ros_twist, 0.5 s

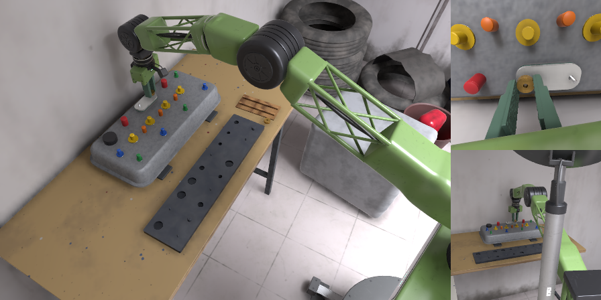R 1139 179 107, 0 0 -100, -43 90 0, 23. Camera 302 666 933, 44 -46 -77, -72 -70 0

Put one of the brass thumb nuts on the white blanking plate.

twist: {linear: {x: -0.001, y: 0.002, z: 0.000}, angular: {x: 0.00, y: 0.00, z: 0.46}}
gripper: {position: 0.038}
